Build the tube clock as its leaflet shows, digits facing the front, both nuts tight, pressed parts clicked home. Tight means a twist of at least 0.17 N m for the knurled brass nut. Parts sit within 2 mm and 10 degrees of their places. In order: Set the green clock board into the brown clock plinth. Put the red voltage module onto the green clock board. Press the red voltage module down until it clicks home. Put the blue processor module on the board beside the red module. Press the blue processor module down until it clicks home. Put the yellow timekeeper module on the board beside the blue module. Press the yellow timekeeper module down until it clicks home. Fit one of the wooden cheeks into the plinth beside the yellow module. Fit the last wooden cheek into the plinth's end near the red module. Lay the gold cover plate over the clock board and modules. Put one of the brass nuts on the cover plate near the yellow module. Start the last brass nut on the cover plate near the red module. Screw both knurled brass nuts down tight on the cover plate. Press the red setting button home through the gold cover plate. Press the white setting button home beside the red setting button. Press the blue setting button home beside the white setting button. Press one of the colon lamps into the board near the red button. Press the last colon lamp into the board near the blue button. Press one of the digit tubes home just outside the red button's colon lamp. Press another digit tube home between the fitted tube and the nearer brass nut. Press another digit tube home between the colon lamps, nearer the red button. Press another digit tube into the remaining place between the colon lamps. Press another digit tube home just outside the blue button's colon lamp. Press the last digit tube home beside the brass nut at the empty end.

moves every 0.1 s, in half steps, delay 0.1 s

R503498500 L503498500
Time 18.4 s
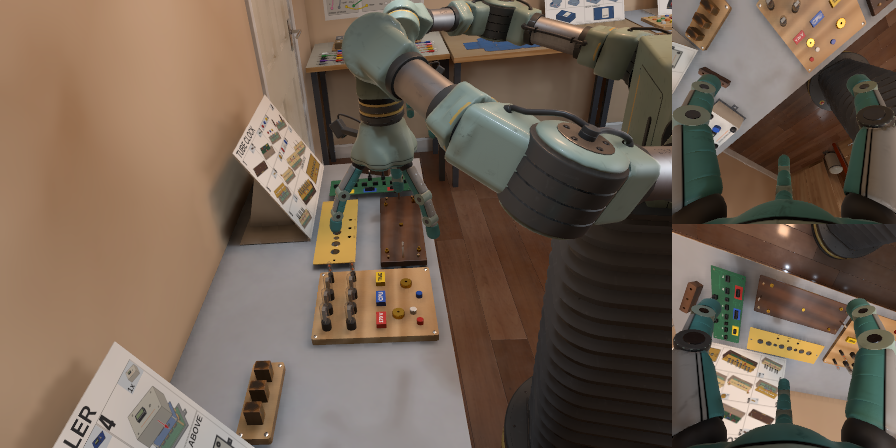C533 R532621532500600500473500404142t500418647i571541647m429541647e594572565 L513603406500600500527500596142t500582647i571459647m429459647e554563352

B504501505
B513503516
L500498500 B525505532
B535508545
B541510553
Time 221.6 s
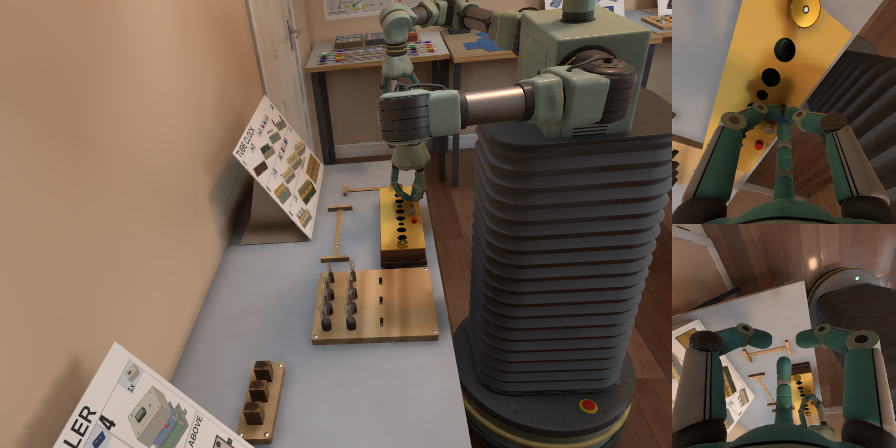C533 R535636612500600500568500427030t500477632i520511633m480511633e583584662 L534665524500600500554500584007t500510646i512494646m490495646e527586457

hold
hold
hold
L504498495
hold
hold
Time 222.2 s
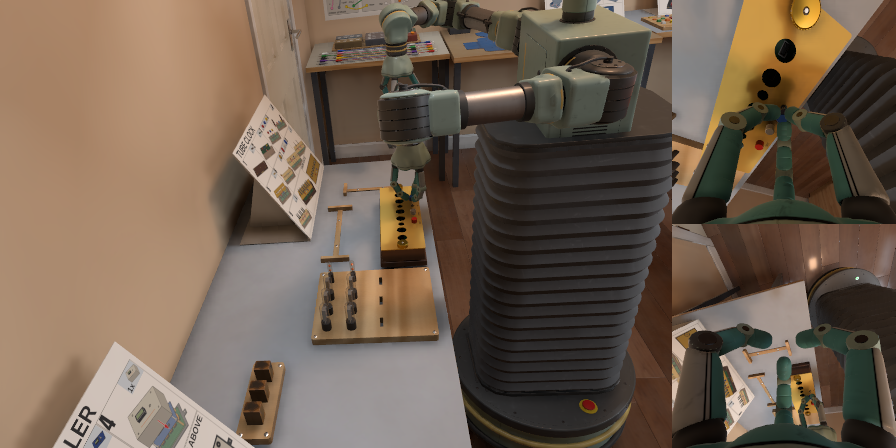C533 R535636612500600500568500426030t500477632i520511633m480511633e583584663 L534665524500600500554500584007t500510646i512494646m490495646e527586457

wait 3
L503498500
hold
L503500500
L503508500
L504516498i479510486
L504518498
L501514498
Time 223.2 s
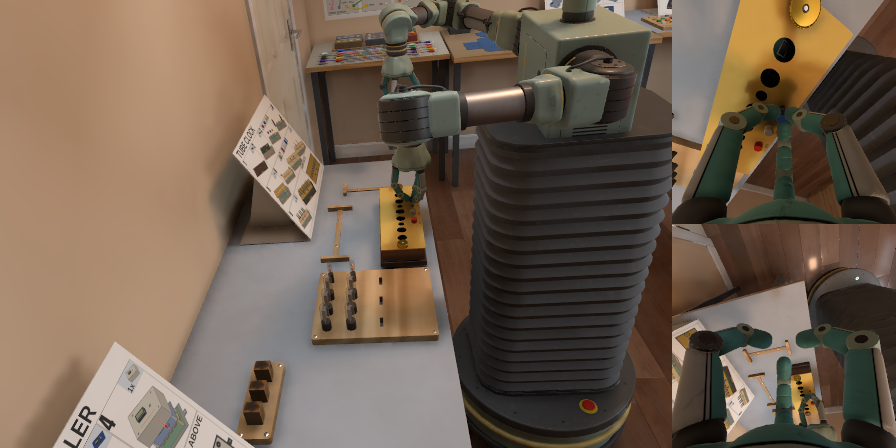C533 R535636612500600500568500426030t500477632i520511633m480511633e583584662 L534667524500600500554500584007t500510646i512493646m490495646e527587457

L501510498
L501506498
L502504497
hold
hold
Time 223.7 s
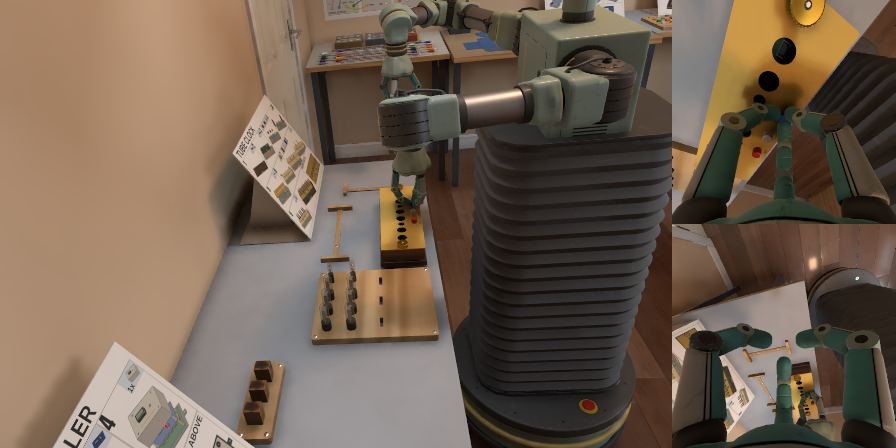C533 R535636612500600500568500426030t500477632i520511633m480511633e583584662 L534669524500600500554500584007t500510646i511493646m490495646e527588457

L502506497t500478486i472516478m528515478
L502510497t500475482i468518472m532517472
L502516497t500475482m533517472
L502518497t500475482i467518471m533517471
L502522497t500475482i467519471m534517470
L501524496
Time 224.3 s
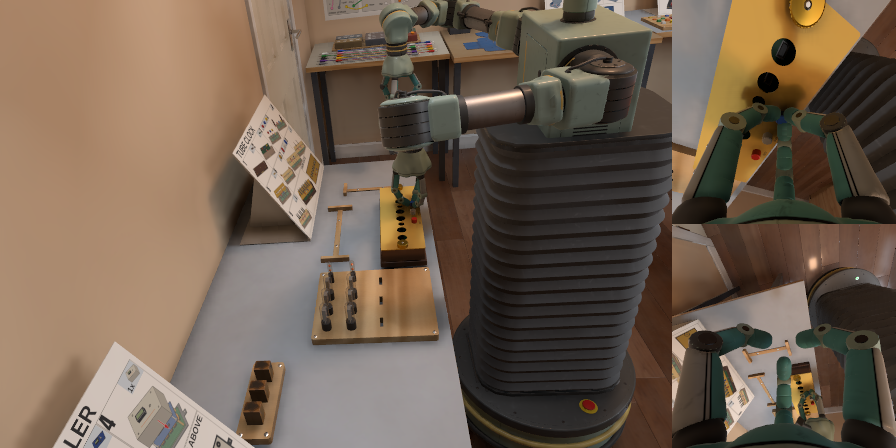C533 R535636612500600500568500426030t500477632i520511633m480511633e583584662 L534670524500600500554500584006t500508645i511493645m490495645e527589458

Lt500474482m534519470
hold
hold
L501516496
L501510496
L502504497
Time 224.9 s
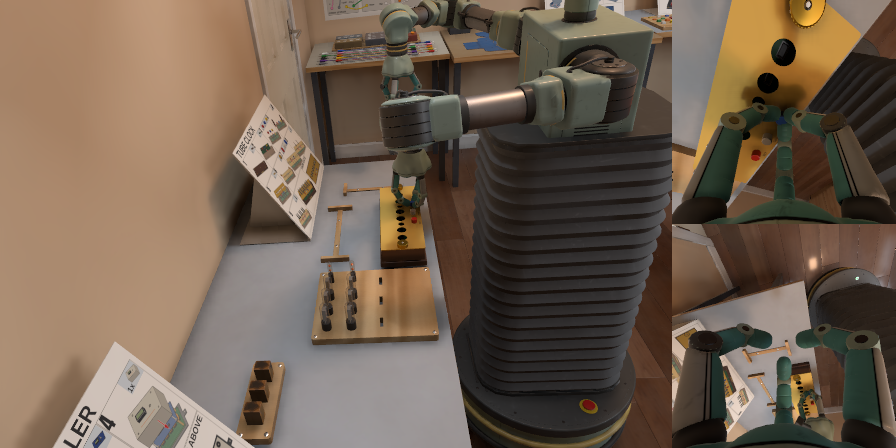C533 R535636612500600500568500426030t500477632i520511633m480511633e583584662 L534670524500600500555500584006t500508644i511494645m490495645e527589458

L502500497t500480487i474515480m527515479
Lt500493496i490506495m510505495
Lt500501500i501500500m500499500
Lt500502500i501499500m499499500
Lt500502500i502499500m498499500
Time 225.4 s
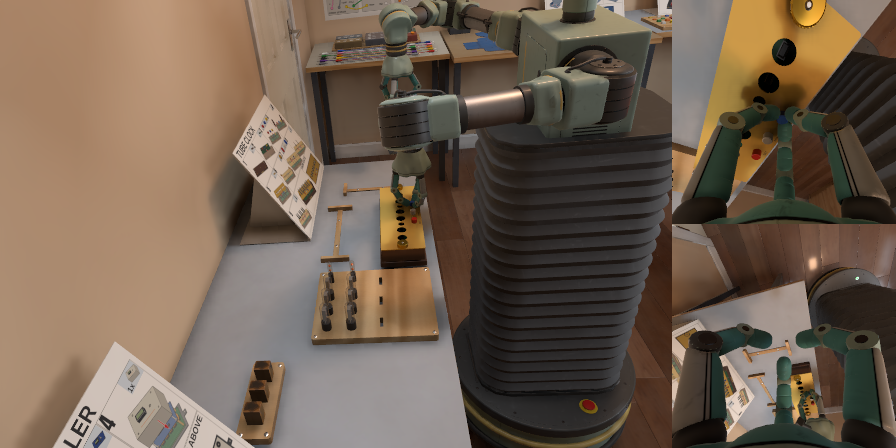C533 R535636612500600500568500426030t500477632i520511633m480511633e583584662 L534670524500600500554500584011t500512645i513492645m488494645e527589458

L502502497t500502500i502499500m498499500
hold
Lt500502500i502499500m498499500
L502498497t500502500m498498500
L502492497t500502500i502498500
L502482497t500502500i502498501m498498501
L499468494t500503501i501499501m499499501
L492456487500498500500t500503501i500500501m499499501
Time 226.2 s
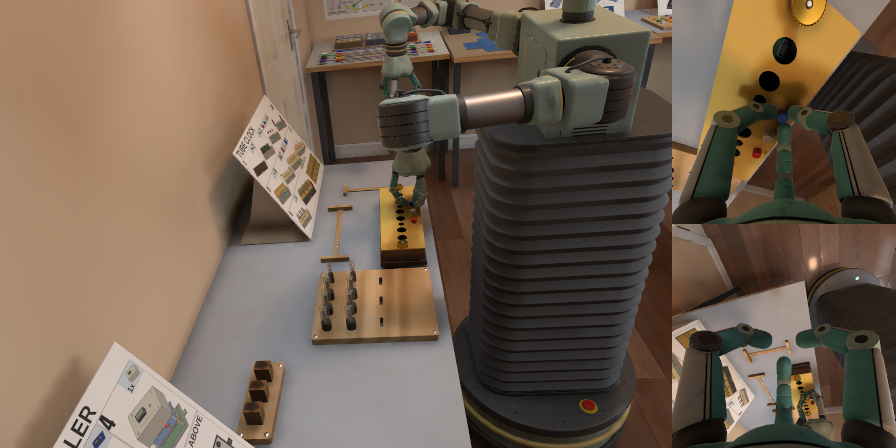C533 R535636612500600500568500426030t500477632i520511633m480511633e583584662 L534668524500600500554500584018t500515645i516490645m485492645e527587457

L473452463500494500500t500503502m499499501
L450454436500492500500i500500501
L429468414500490500500t500502501
L419480401500488500500
L416490397500488500500m499499500
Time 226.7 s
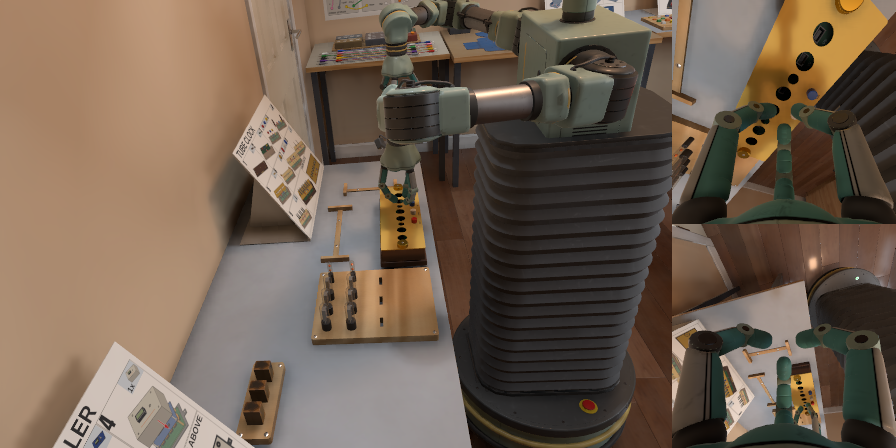C533 R535636612500600500568500426030t500477632i520511633m480511633e583584662 L521660510500600500549500587021t500519647i516490647m484491646e530581445

L415494396500486500500
L415494396500488500500
L415494396500486500500
L415494396500488500500
L415496396499488502500
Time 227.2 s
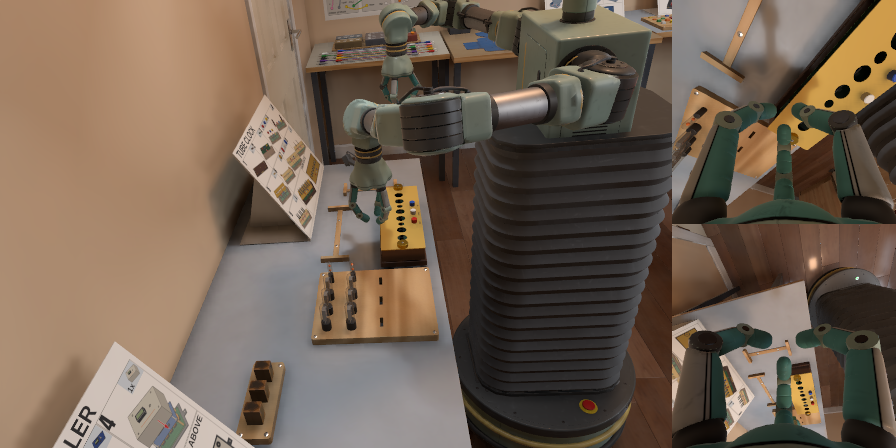C533 R535636612500600500568500426030t500477632i520511633m480511633e583584663 L505659491501600500541500591022t500519647i516490647m483490646e536580431

L415494396499488502500
L415494396499488502500
L418498398500486500500
L422504406500488500500
L441514428499490502500
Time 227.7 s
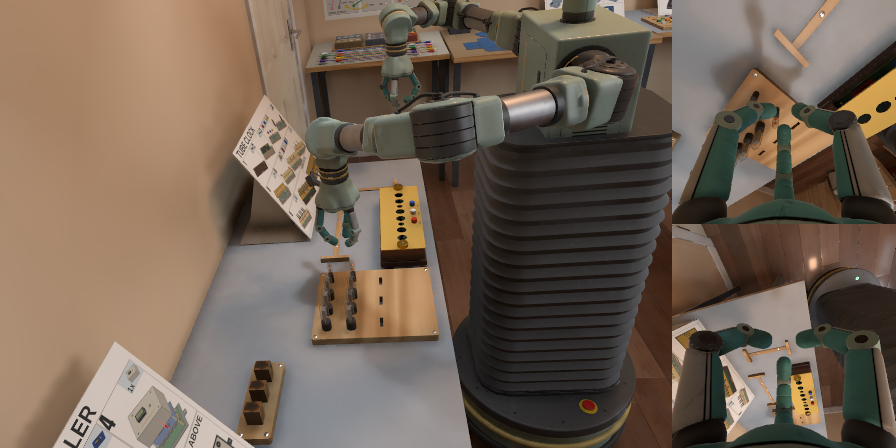C533 R535636612500600500568500426030t500477632i520511633m480511633e583584663 L487659470501600500533499594022t500519647i516490647m483490646e538581426

L462520453
L485516477
L494508491
hold
hold
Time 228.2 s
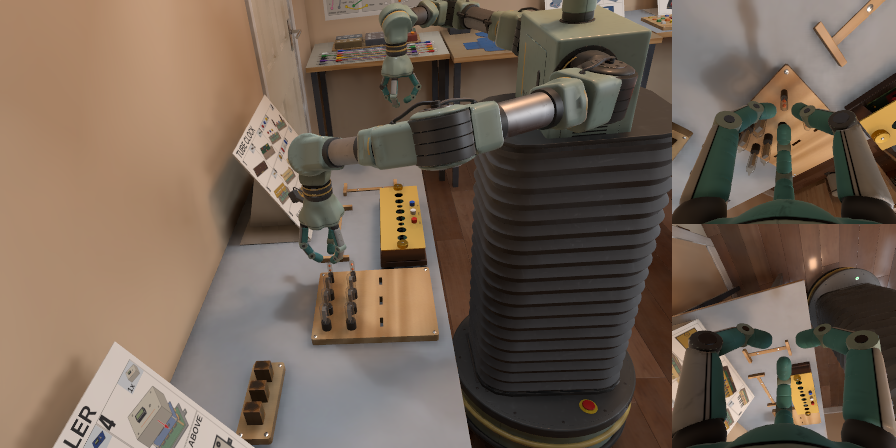C533 R535636612500600500568500426030t500477632i520511633m480511633e583584663 L481662464500600500531500595022t500519647i516490647m483490646e538583427

L503498500
hold
hold
hold
L504498501
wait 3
L503518500
L503538500503500500500
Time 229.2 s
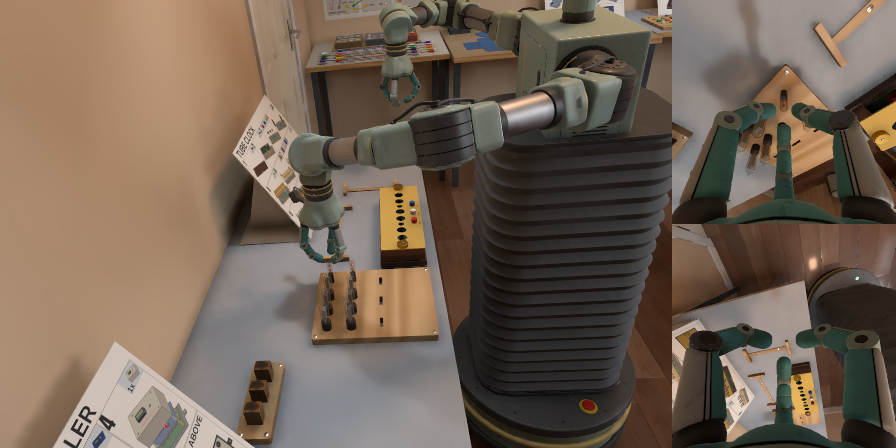C533 R535636612500600500568500426030t500477632i520511633m480511633e583584663 L481663465500600499531500595022t500519647i516490647m483490646e538583427

L503550500
L502546501
L502528501
hold
hold
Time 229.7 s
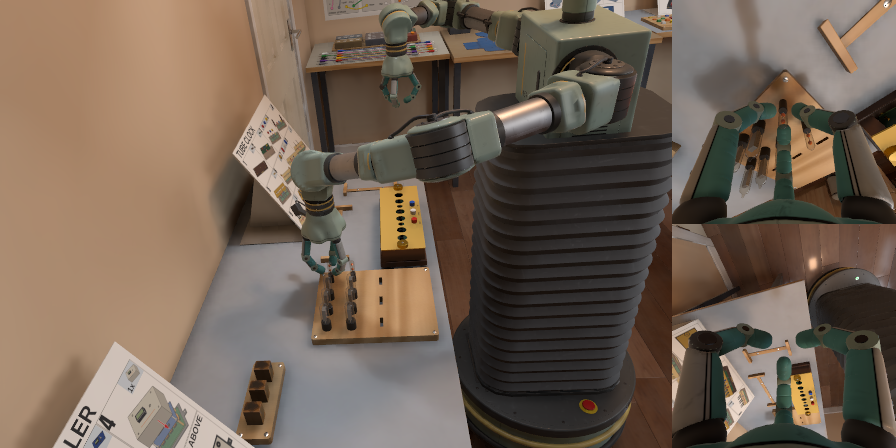C533 R535636612500600500568500426030t500477632i520511633m480511633e583584663 L481671465500600501531499595022t500519647i516490647m483490646e537589427

Lt500495500i496503500m503502500
Lm504502500
Lt500495500i495503500
Lt500495500i495503500m504502500
Lm504502500
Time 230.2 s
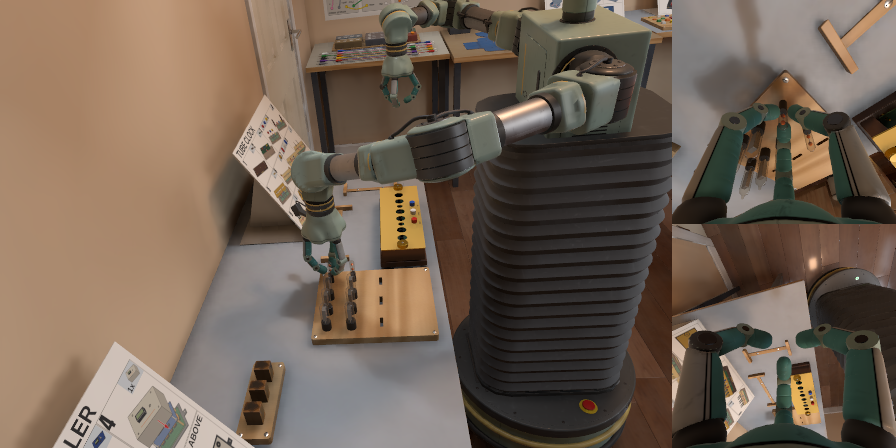C533 R535636612500600500568500426030t500477632i520511633m480511633e583584663 L481671465500600501531499595010t500512647i510494647m488493647e537589427

Lm504502500
Lt500496498i494503497m504503498
Lt500490494i487508491m511507492
Lt500487492i483510488m515509489
Lt500489493i485508490m514508491
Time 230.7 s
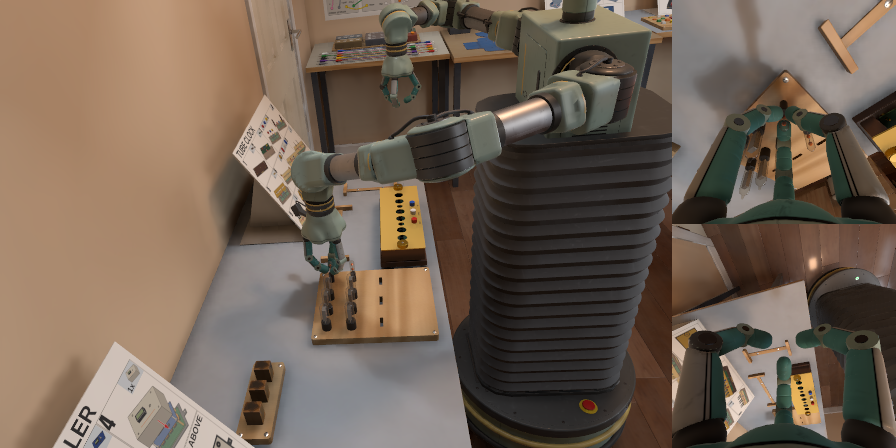C533 R535636612500600500568500426030t500477632i520511633m480511633e583584663 L481671465500600501531499595005t500510646i509495646m489494646e537589427

Lt500486492i482511488m518510489
Lt500485492i481511487m519510488
Li480511486
Lt500485491m519511487
hold
L503492500
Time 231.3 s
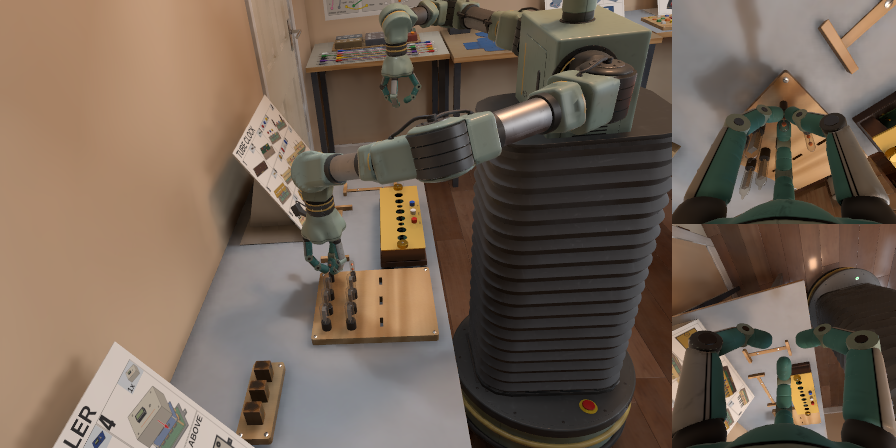C533 R535636612500600500568500426030t500477632i520511633m480511633e583584663 L481671465500600501531499595005t500510646i508495646m490494645e537589427

L503480500
L503468500
L506462502
L521458515
L545454537
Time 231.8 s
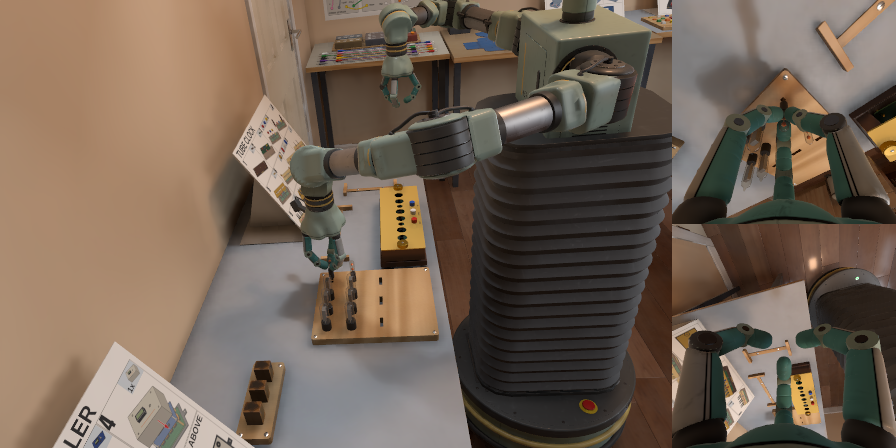C533 R535636612500600500568500426030t500477632i520511633m480511633e583584663 L482667465500600501531499595005t500509645i508495646m490494645e538586426

L567454561
L586458580
L597468588
L602476591
L603484592
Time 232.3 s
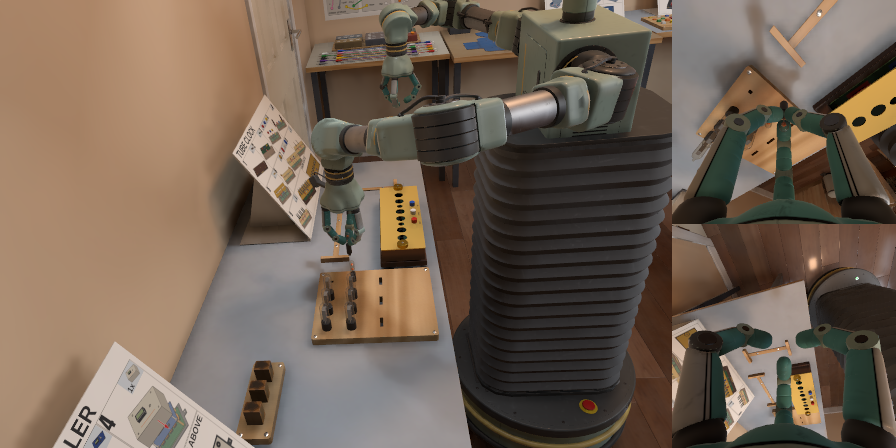C533 R535636612500600500568500426030t500477632i520511633m480511633e583584663 L496659479500600500531500595005t500509645i508495646m490494645e539580425

L602488594
L602492594
L599496592
L587504578
L565512557501500498500
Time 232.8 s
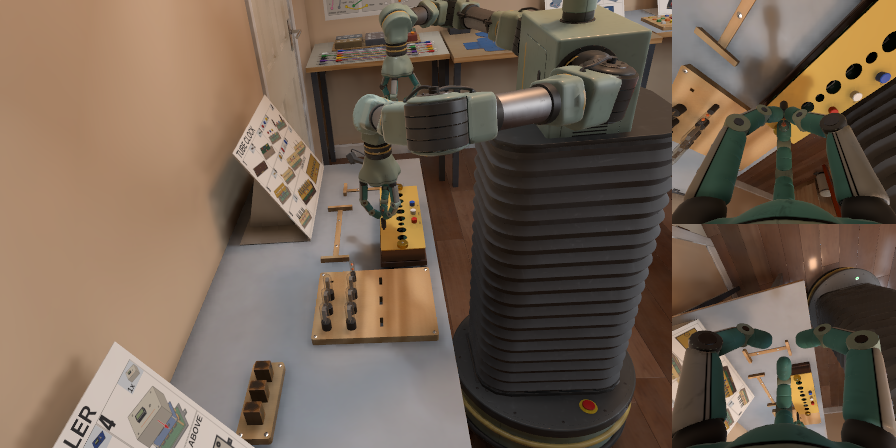C533 R535636612500600500568500426030t500477632i520511633m480511633e583584663 L517657498500600500531500595005t500509645i508495646m490494645e535579433

L541512535
L521508515
hold
hold
Lt500485492i481512486
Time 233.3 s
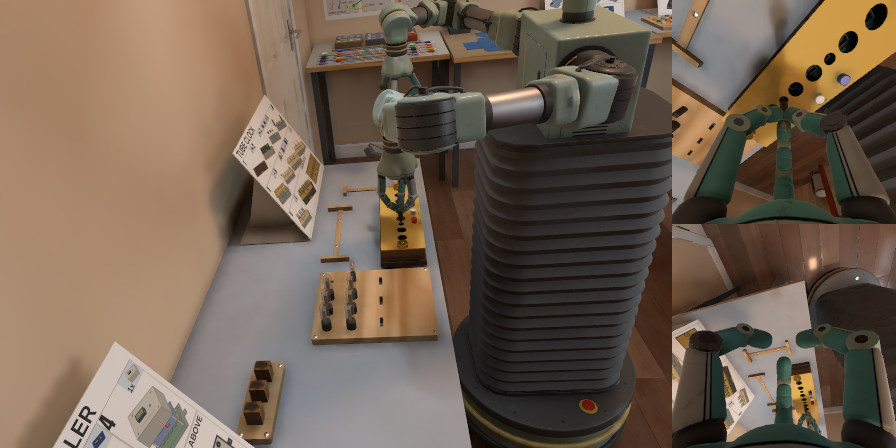C533 R535636612500600500568500426030t500477632i520511633m480511633e583584663 L524659504501600501531499595005t500509645i508495646m490494645e533581437

hold
hold
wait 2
L501498496
hold
hold
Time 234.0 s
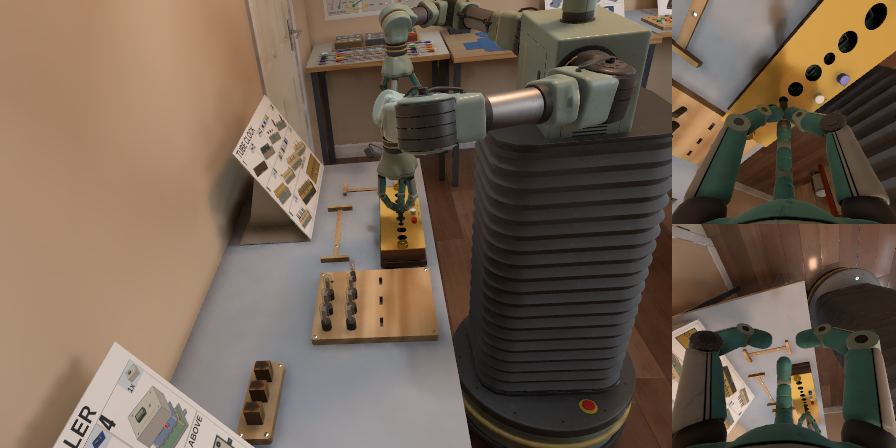C533 R535636612500600500568500426030t500477632i520511633m480511633e583584663 L524659504501600501531499595005t500510646i508495646m490494645e533581436

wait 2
L503500500
L503508500
L503516500
L501518498
L501516498
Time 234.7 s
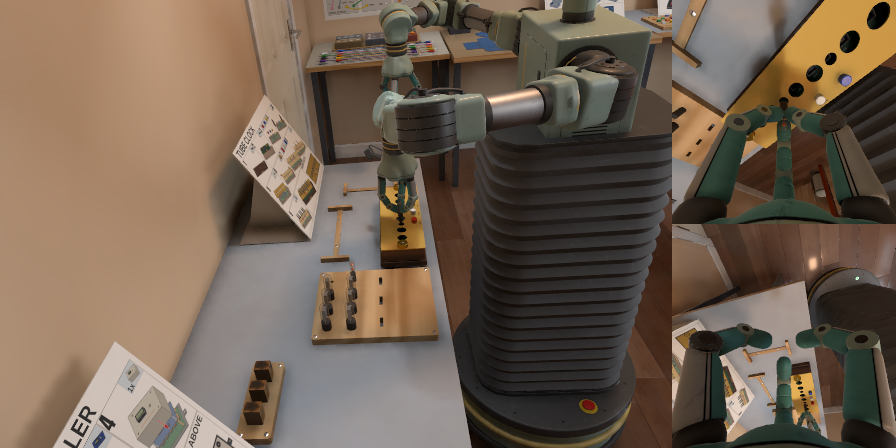C533 R535636612500600500568500426030t500477632i520511633m480511633e583584663 L524661504501600501531499595005t500510646i508495646m490494645e533583437

L501512498
L504512498
L504514498
L504518498
L501518498
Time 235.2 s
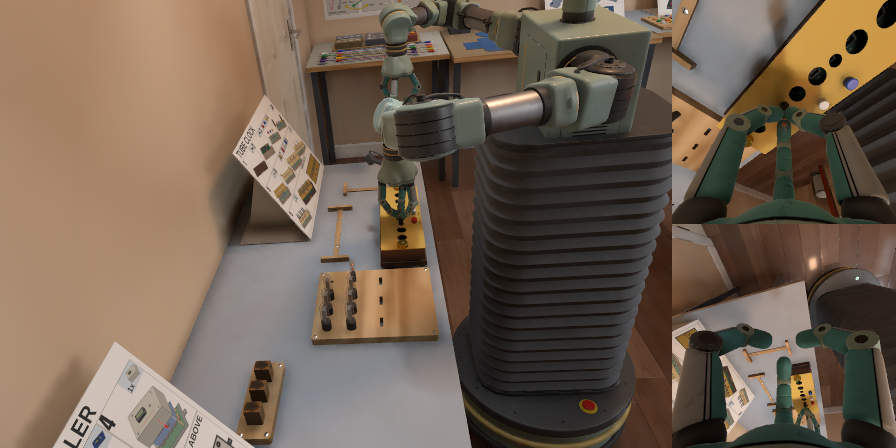C533 R535636612500600500568500426030t500477632i520511633m480511633e583584663 L524664504501600501531499595005t500510646i508495646m490494645e533585437

L501514498
L501508498
hold
hold
L502508497t500481489i476514482m523513483
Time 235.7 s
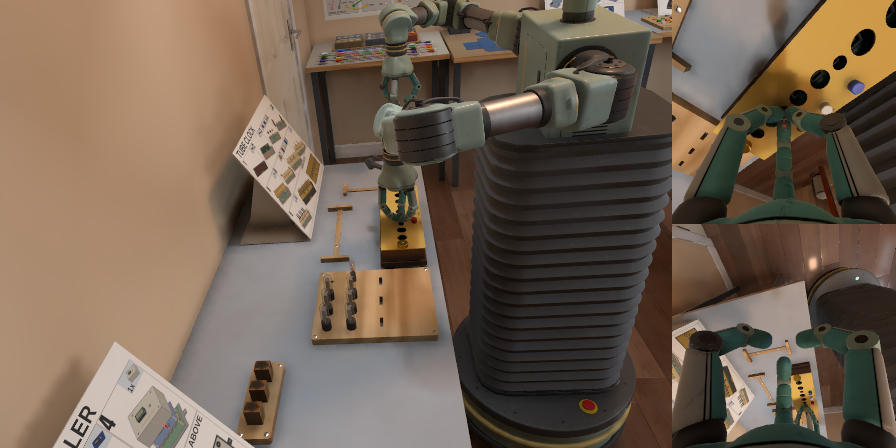C533 R535636612500600500568500426030t500477632i520511633m480511633e583584663 L524667504501600501531499595005t500510646i508495646m490494645e533586437

L502514497t500480488i475515481m524514482
L504520498i475515480
L504524498m524514482
L504530498t500480487i474515479m525514481
L504534495t500478486i473516478m526515480
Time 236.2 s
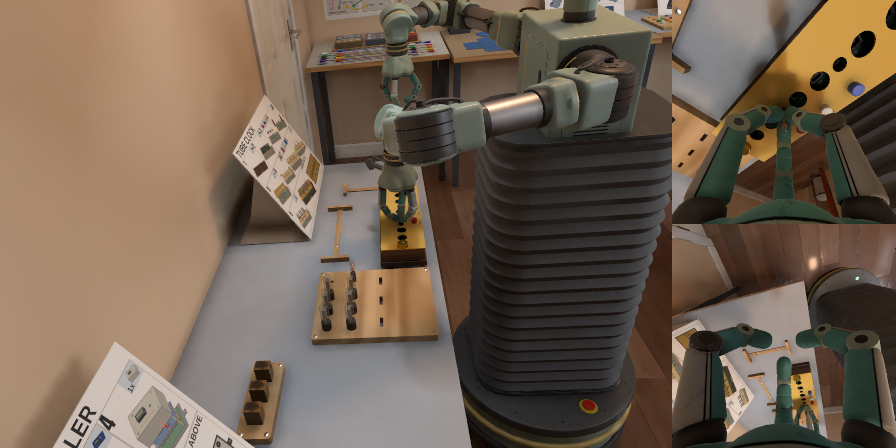C533 R535636612500600500568500426030t500477632i520511633m480511633e583584662 L524668504500600501531499595004t500509645i508495645m490494644e532587437

Lt500477485i471517476m528516478
Lt500475482i468519471m531518474
Lt500474482i467519470m532519473
Lt500474481i467519469m532519472
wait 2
L505520494
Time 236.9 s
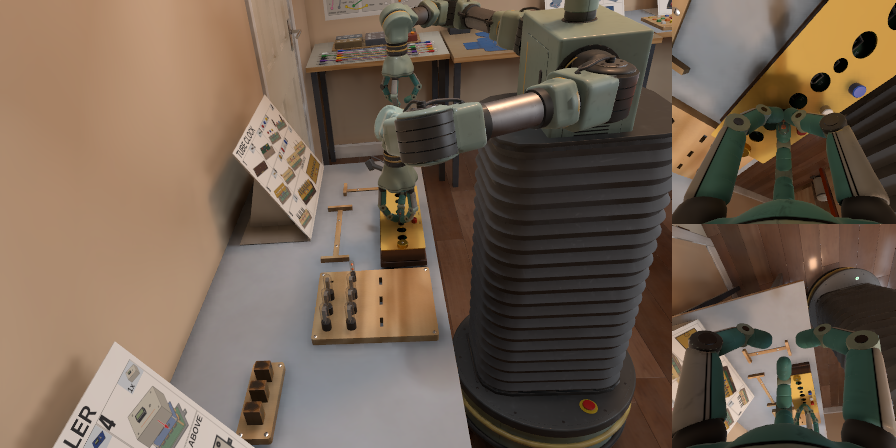C533 R535636612500600500568500426030t500477632i520511633m480511633e583584662 L524668505500600501531499595003t500508644i508496644m490494644e532587437

L505512494
L505506494
L504502495t500480487i474515479m526515481
Lt500493496i490506494m510506495
L505502496t500501500i501500500m500499500
Lt500501500i501499500m499499500
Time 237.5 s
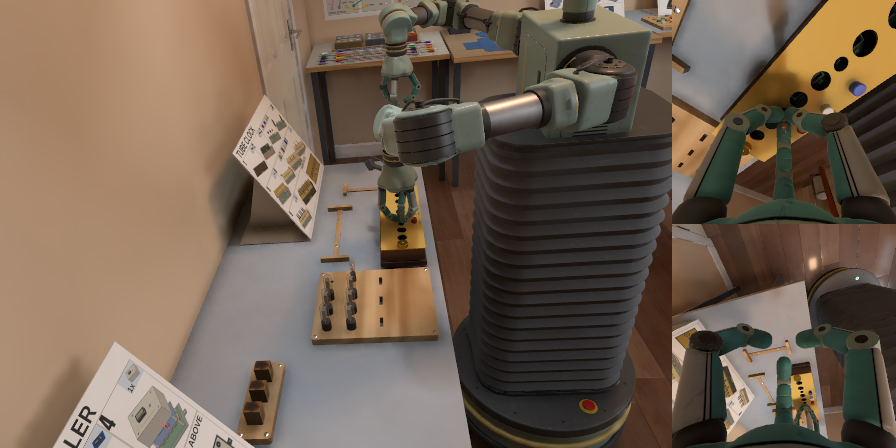C533 R535636612500600500568500426030t500477632i520511633m480511633e583584662 L524667504501600501531499595007t500511645i510495645m489493645e532587437

Lt500501500i501499500m499499500
hold
L502498497t500500499
L502484497
L502470497i499501499
L501462498
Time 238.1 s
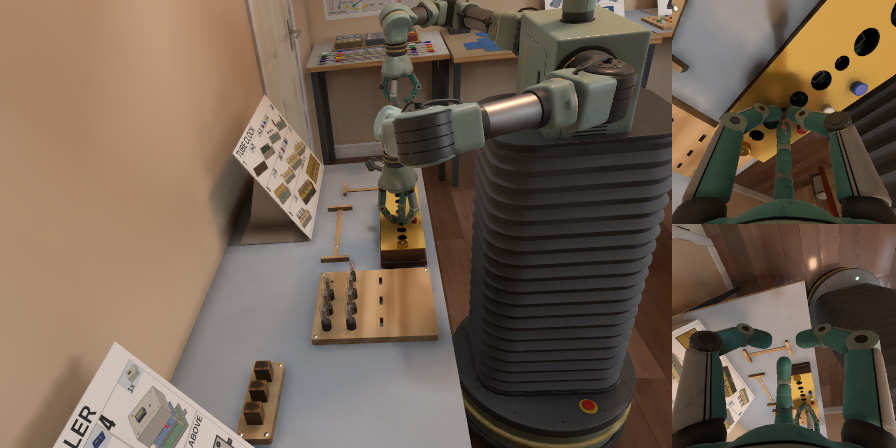C533 R535636612500600500568500426030t500477632i520511633m480511633e583584663 L524667504501600501531499595010t500512645i511494645m488493645e533586437

L500462497m502501499
L492454484
L479442468i500500499
L459444438t500501500i502498500m500500501
L441458415t500504501i504497501m497499501
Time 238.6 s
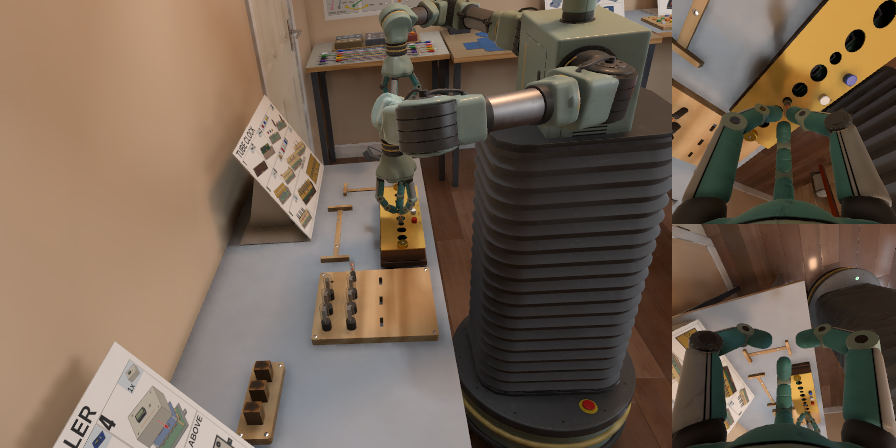C533 R535636612500600500568500426030t500477632i520511633m480511633e583584663 L522658501501600501531499595008t500512644i510495644m489493644e535579433

L431482398t500505502i504497502m496498502
L426498392t500505502i504498502m496498502
L423510392499500502500
L423518392t500502501i502499501m498499501
L426524394
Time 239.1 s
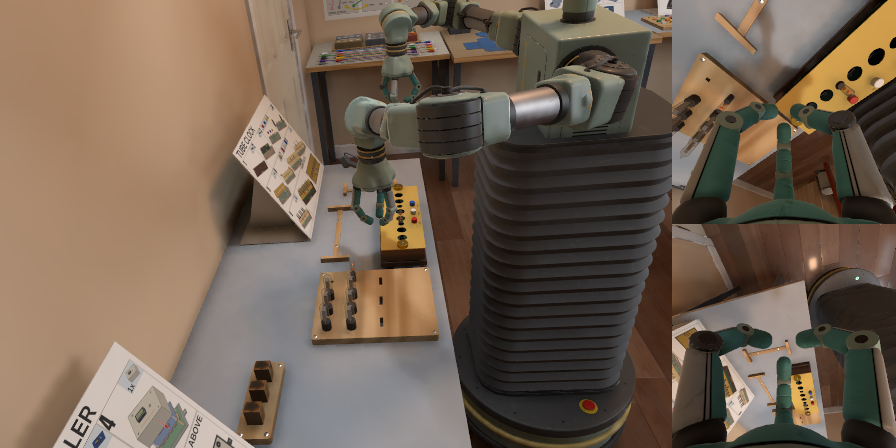C533 R535636612500600500568500426030t500477632i520511633m480511633e583584663 L507655481501600501531499595019t500518646i515491646m485491647e542578421

L433528402t500501500
L448530422
L465528450
L484520474
hold
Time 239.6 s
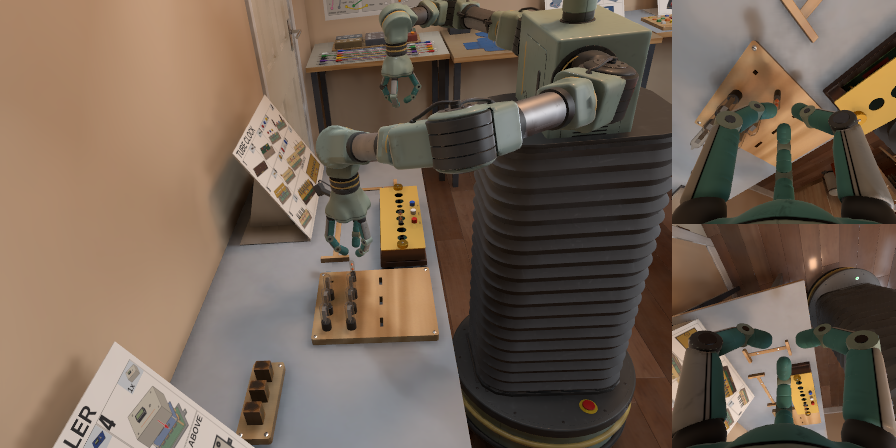C533 R535636612500600500568500426030t500477632i520511633m480511633e583584663 L494662465501600501531499595021t500519646i516491647m484491647e543582418

hold
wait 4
L502496501
hold
hold
hold
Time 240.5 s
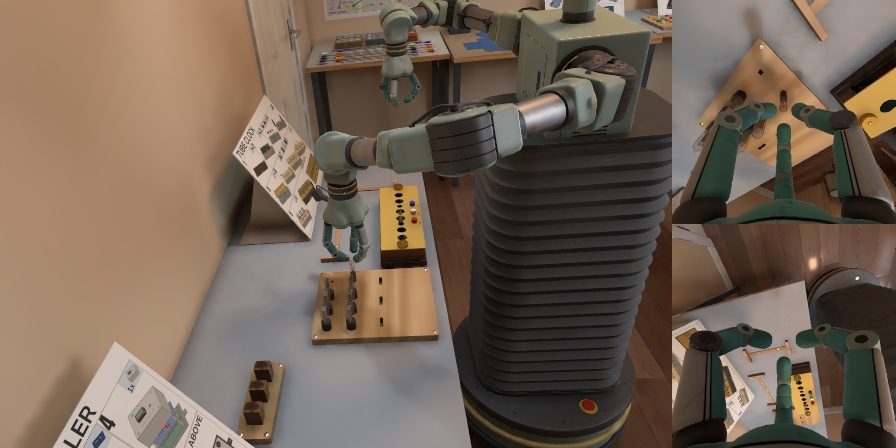C533 R535636612500600500568500426030t500477632i520511633m480511633e583584663 L494662464500600500531500595021t500519646i516491647m484491647e543582418

L503518500
L503538500
L503552500
L501546498
L501530498
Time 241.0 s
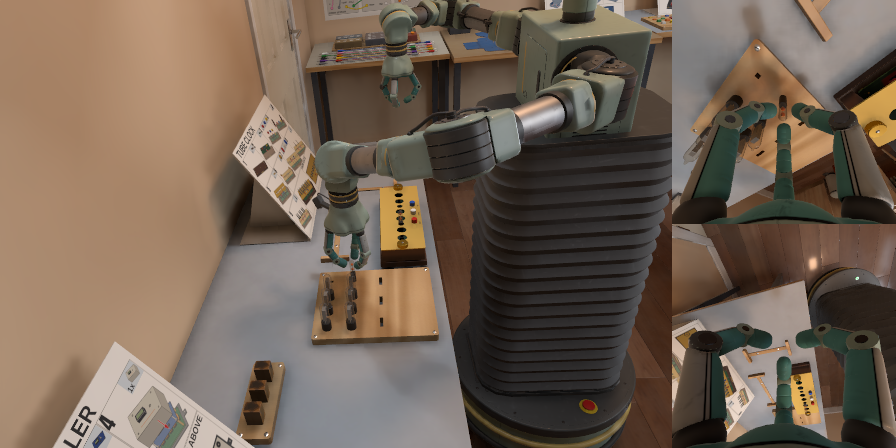C533 R535636612500600500568500426030t500477632i520511633m480511633e583584663 L494669464500600500531500595021t500519646i516491647m484491647e543586419

hold
hold
Lt500496500i496502500m504502500
Lt500495500i495503500m505503500
Lt500495500i495503500
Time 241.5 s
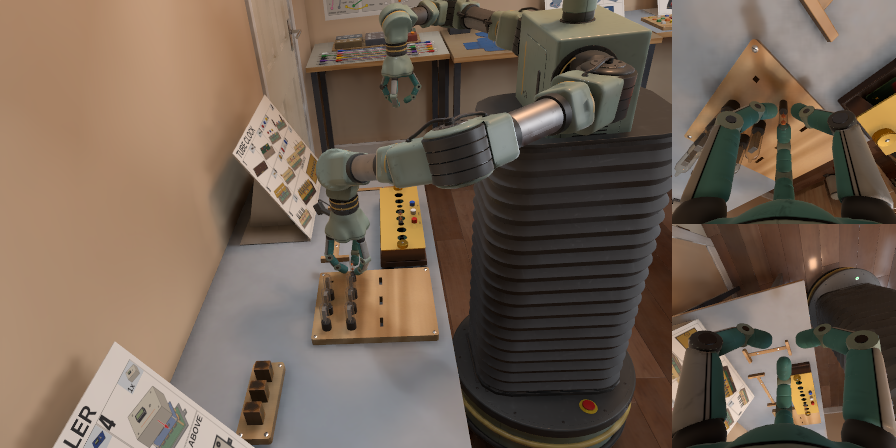C533 R535636612500600500568500426030t500477632i520511633m480511633e583584663 L494671464500600500531500595015t500516647i513492647m487492647e542587419

Lt500495500i495503500m505503500
Lt500498499i497502498m503502498
Lt500494496i491505494m509505494
Lt500488493i484509489m516509489
Lt500485491i480511486m520511486
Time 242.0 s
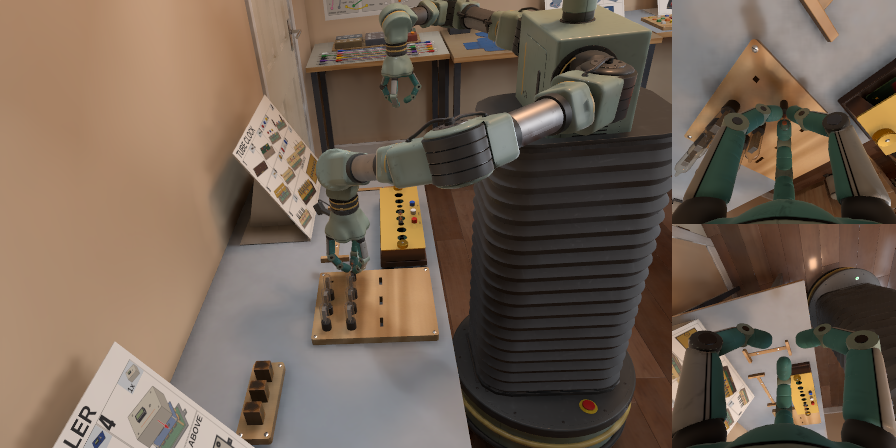C533 R535636612500600500568500426030t500477632i520511633m480511633e583584663 L494671464500600500531500595006t500511645i509495646m491495645e542587419

hold
Lt500486492m519511487
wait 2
L503484500
L503472500
L503464502
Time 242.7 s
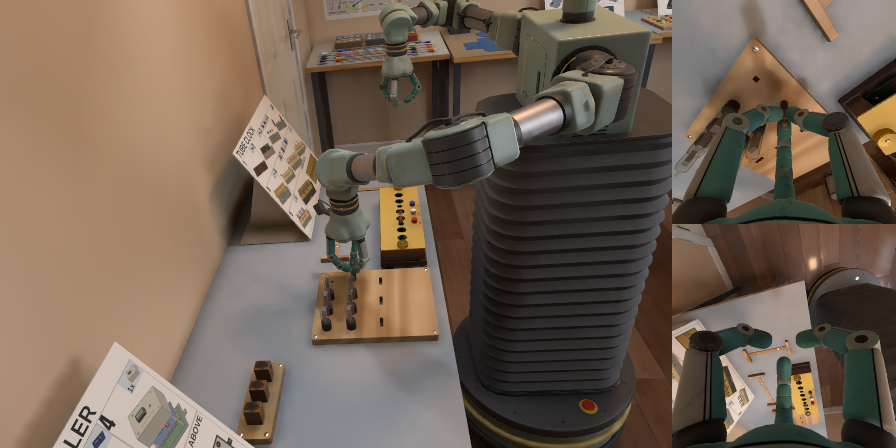C533 R535636612500600500568500426030t500477632i520511633m480511633e583584663 L494670464500600500531500595005t500511645i509495645m491495645e543586419

L507462510
L520456537
L535452565
L549452595
L558458611
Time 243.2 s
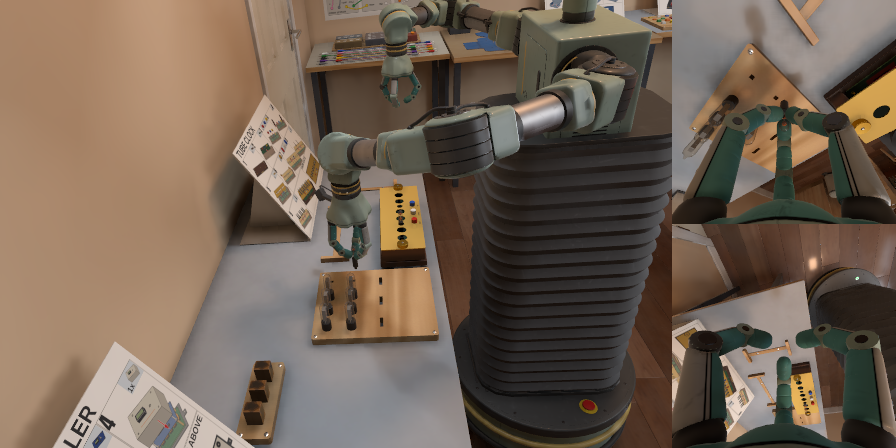C533 R535636612500600500568500426030t500477632i520511633m480511633e583584663 L497662471500600500531500595005t500511645i509495645m491495645e542581421

L562466619
L563472620
L565478621
L565482621
L565486621
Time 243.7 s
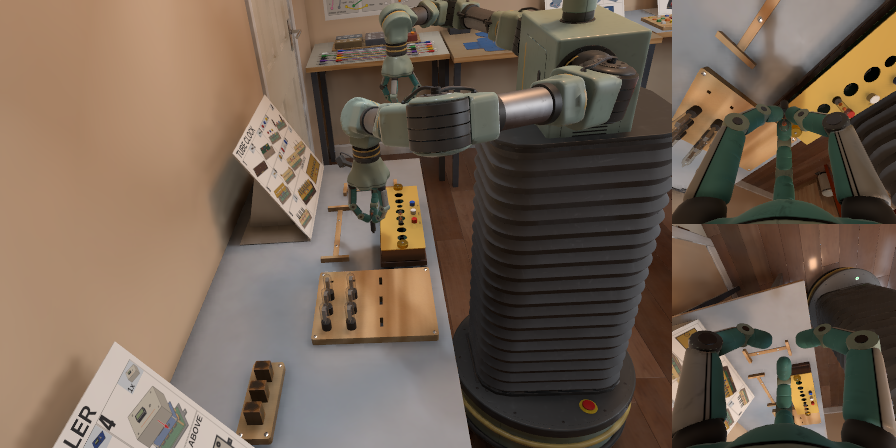C533 R535636612500600500568500426030t500477632i520511633m480511633e583584663 L510656495500600500531500595005t500511645i509495645m491495645e535578434

L565492621
L563500620
L559510612
L545520585
L531528552
